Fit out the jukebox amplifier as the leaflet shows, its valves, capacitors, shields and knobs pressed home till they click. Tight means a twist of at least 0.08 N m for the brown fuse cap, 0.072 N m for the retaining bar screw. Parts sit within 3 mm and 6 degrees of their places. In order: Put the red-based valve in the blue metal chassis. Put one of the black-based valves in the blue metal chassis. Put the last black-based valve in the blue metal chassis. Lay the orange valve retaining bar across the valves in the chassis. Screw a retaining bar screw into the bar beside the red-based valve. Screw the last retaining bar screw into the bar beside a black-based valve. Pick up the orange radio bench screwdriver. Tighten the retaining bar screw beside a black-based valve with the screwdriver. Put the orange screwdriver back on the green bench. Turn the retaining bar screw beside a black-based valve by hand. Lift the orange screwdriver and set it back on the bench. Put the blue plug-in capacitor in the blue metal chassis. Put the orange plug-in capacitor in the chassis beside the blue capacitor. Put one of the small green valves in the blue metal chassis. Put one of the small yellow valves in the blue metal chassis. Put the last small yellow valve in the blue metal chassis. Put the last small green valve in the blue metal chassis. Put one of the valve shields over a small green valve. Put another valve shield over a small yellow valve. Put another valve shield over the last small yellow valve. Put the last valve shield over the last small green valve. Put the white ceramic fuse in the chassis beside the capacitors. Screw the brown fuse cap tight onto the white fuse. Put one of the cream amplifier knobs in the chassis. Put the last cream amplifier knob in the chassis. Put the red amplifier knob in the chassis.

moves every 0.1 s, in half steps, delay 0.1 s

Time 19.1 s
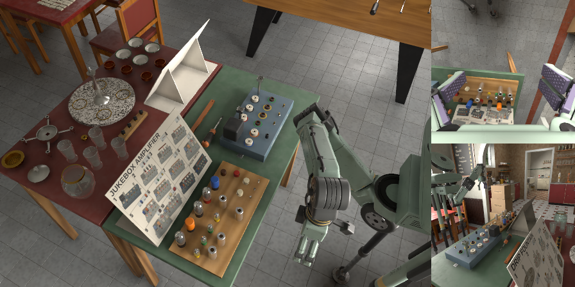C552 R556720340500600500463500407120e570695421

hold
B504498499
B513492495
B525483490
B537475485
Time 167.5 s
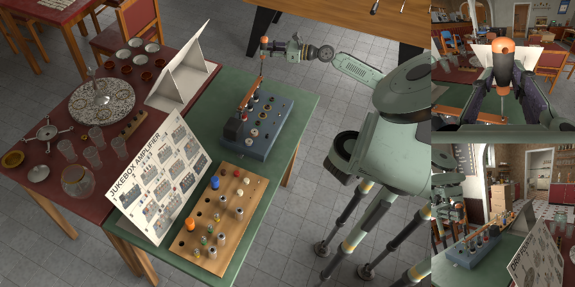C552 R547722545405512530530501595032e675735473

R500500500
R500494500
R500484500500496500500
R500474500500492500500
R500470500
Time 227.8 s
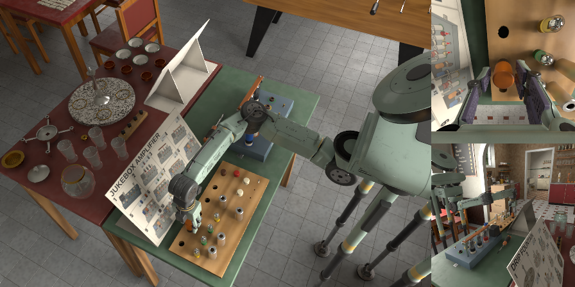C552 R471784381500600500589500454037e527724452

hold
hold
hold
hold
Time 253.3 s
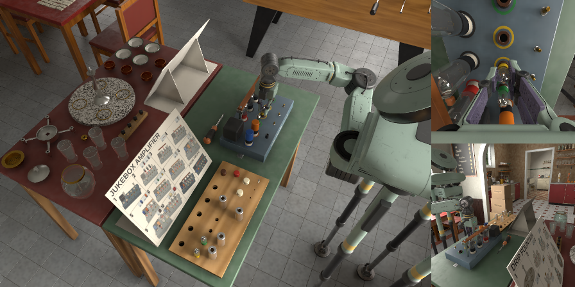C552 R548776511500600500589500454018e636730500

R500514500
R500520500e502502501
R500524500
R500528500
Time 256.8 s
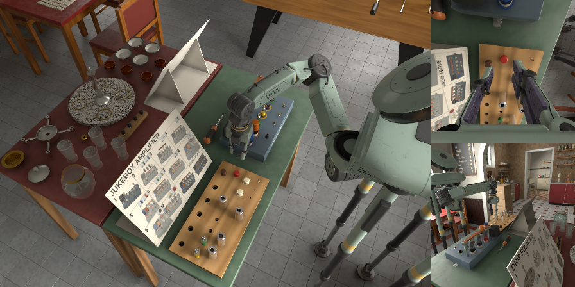C552 R513759435500600501594500465034e576710493

R445502378498490499500
R447500379498490499500
R447500381499492502500e393512424
R445504380499494502500
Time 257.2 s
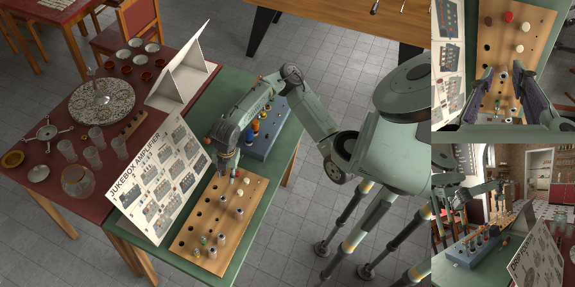C552 R501758409501600501596499472034e551710478

R443516378499494502500
R447530381499494502500e423510405
R445548378e427518400
R444562382499496504500e435528398
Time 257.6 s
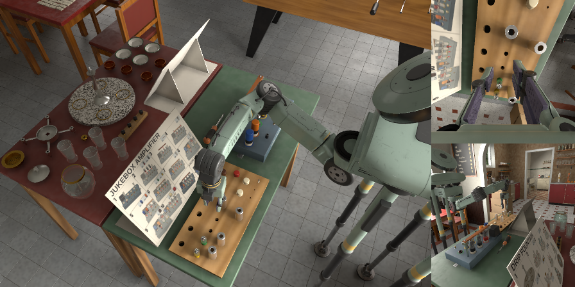C552 R489763382501600501597499476034e532714456

R450560392e446532406
R458550407498498501500e460526414
R469534435498498501500e474520438
R478522460
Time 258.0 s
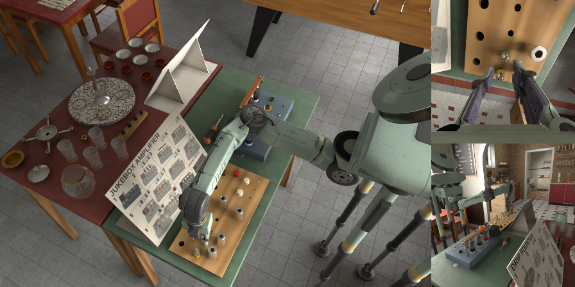C552 R480775360501600501597499478034e523720437

R490510485
R497504497
hold
hold
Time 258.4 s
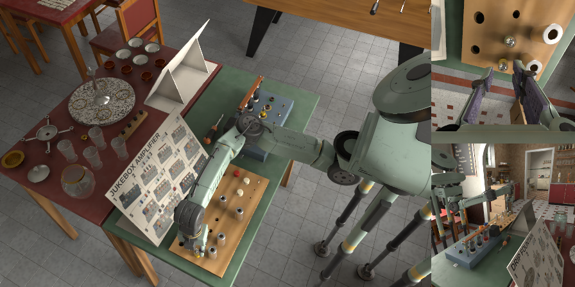C552 R478777356500600500598500478034e522721435

R500516500
R500532500
R500542500
R502542501
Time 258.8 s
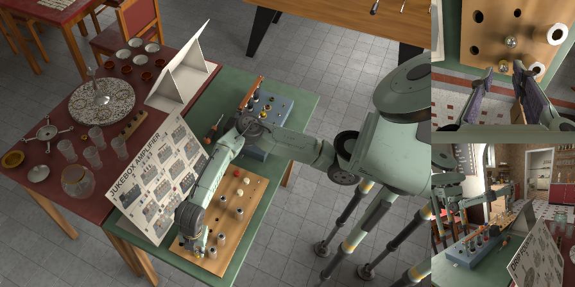C552 R477781356500600500598500478034e521724435

R500532500e499510504
R498518501499500502474
R500510500
hold
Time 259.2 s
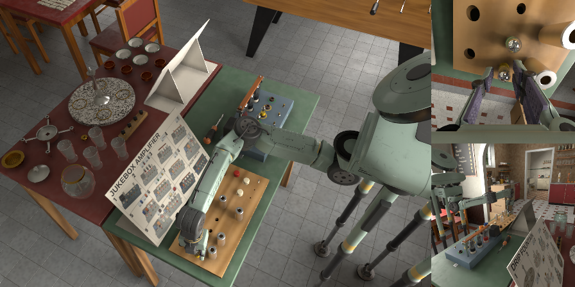C552 R477787356500600500598500478033e521726436

hold
hold
hold
hold
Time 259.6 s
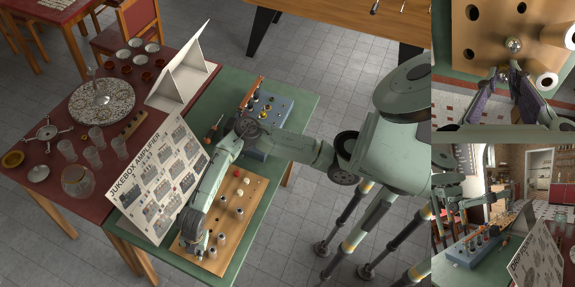C552 R478788356499600500598500478019e521726436

hold
R500486500
R501466502
R505438512
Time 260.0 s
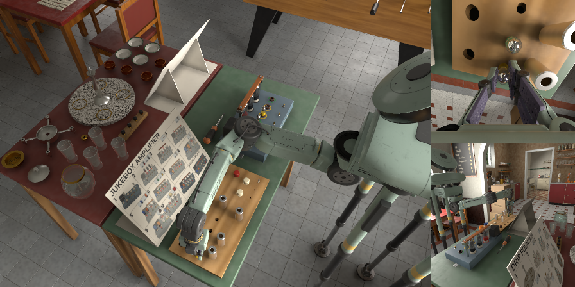C552 R478786356500600500598500478018e521724436

R511414526e516454517
R526406555e529446546
R538402586e543448575
R548406609501500498500e553454590
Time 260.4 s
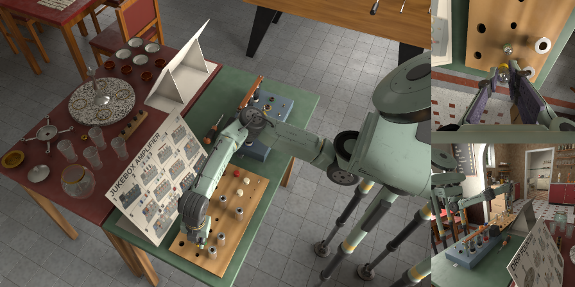C552 R482767365499600500598501478018e528714446

R555412622e567460600
R558432627e573472602
R556458624e575490596
R555480628e580504598
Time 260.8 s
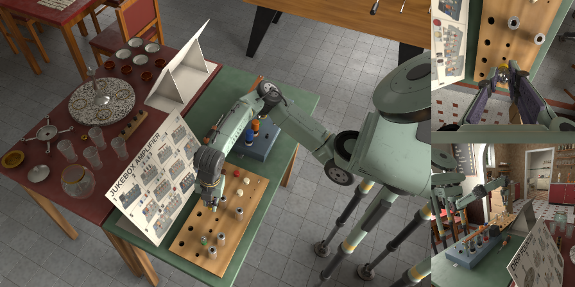C552 R494750391498600500598501478018e544708469

R556496626e586514593
R556502624e590522586
R558502627e595528581
R558500627e598532572
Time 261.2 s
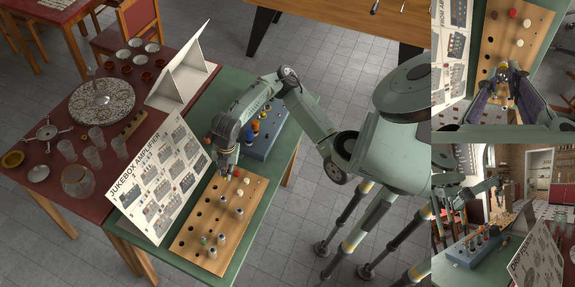C552 R506749418499600500598501478018e565713489

R554500624e610514558
R554502625e620502545
R556500626e628496534
R557500629e626498524
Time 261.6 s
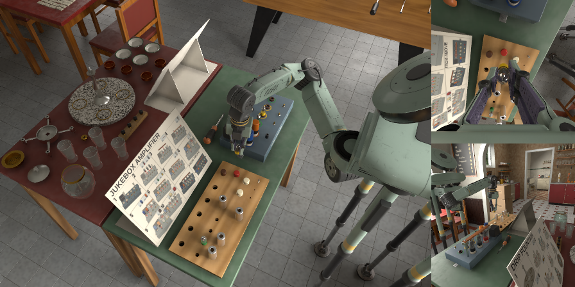C552 R518749446499600500598501478018e591715499

R556500624e620496511
R558500627e613498503
R556500624e604494494
R556500626e593494489
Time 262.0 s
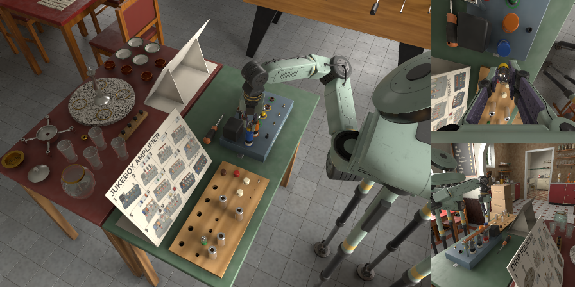C552 R531749473499600499598500478018e616715500

R556502626e576508490
R556506624e568500486
R554516624e559498483
R551542619e547522495
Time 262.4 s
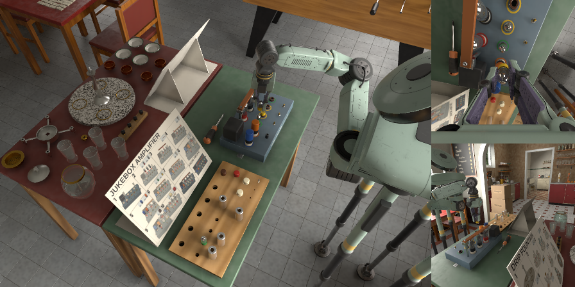C552 R544750500500600499598500478018e632715497

R547570611e542528497
R536582585e535516493
R525580557e523522498
R513560529e512524503
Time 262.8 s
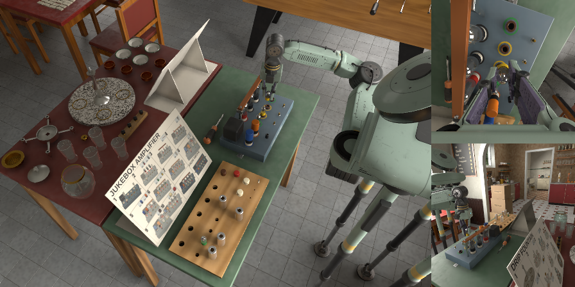C552 R553764521500600499598500478018e639721496

R501538511
R498518501
hold
hold
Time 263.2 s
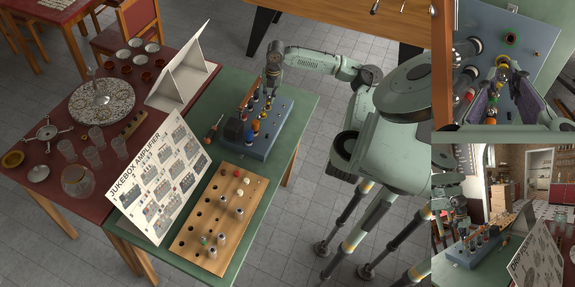C552 R554771524500600500598500478018e640723497

hold
R500504500
R500508500
R500510500
R500512500
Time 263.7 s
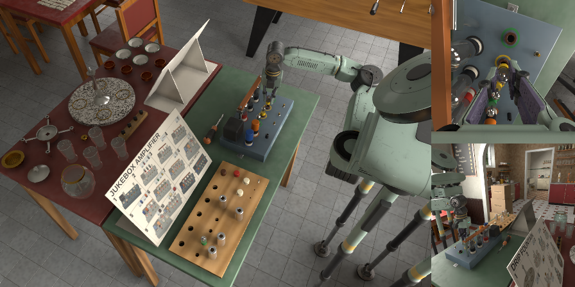C552 R554772524500600500598500478018e640724497

R500512500
R500512500
R500510500
R500510500
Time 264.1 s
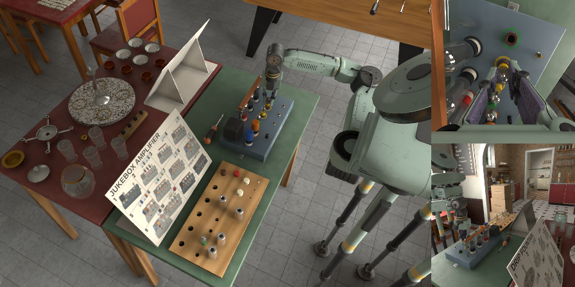C552 R554775524500600500598500478018e640726497

R500512500
R500512500
R500510500
R499514502
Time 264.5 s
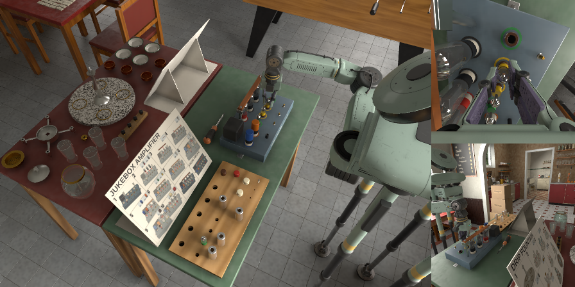C552 R554776524499600500598501478018e640727498

R499520502
R500524500e502504501
R500530500
R500532500
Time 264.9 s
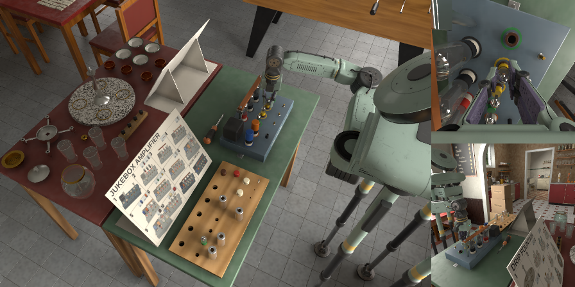C552 R554777524499600500598501478018e640726497

R499500502
hold
hold
hold
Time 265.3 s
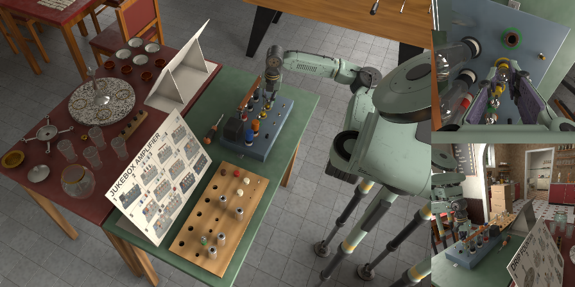C552 R554777524499600500598501478018e640727497

hold
hold
R500496500502500499513
hold
R500496500500500500500
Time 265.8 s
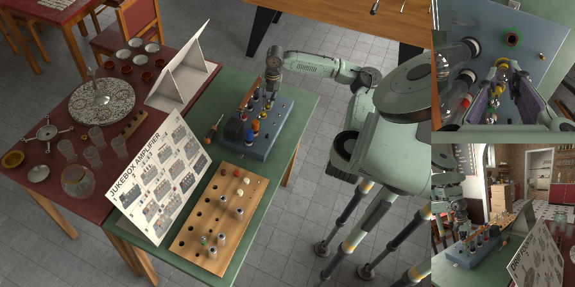C552 R554777524500600500598500478021e640726497

R500498500
hold
hold
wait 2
R500482494
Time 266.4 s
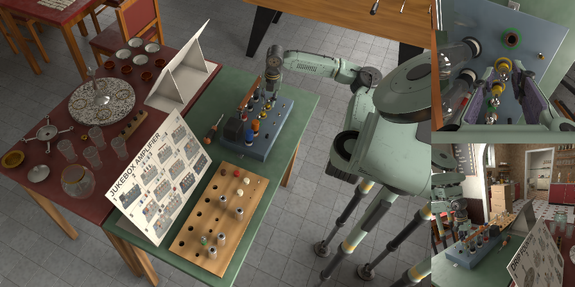C552 R554776524500600500598500478031e640726497

R497458480
R493432452500502500500e496458491
R486420423e496446486
R480440396500504500500e491452487
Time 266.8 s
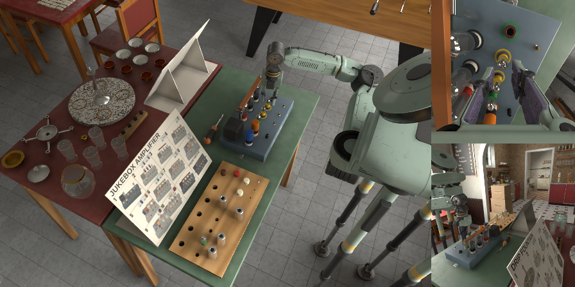C552 R553765517499600500597501477031e640718495

R472468380498506499500e485464494
R464488369498508499500e473468499
R460496370498510499500e460466501
R457502373498510499500e443478509
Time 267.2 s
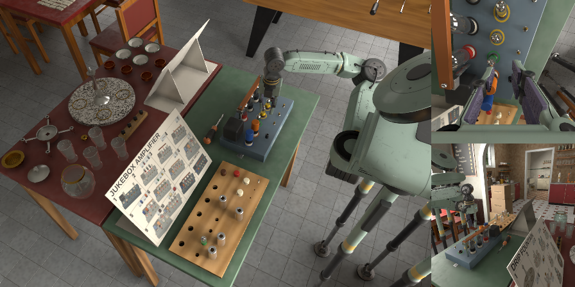C552 R546759491500600501596501472031e634710494

R451504374498512499503e424496520
R447506379498514501500e405512527
R444510376498516501500e393504517
R441514379498516499500e380504512
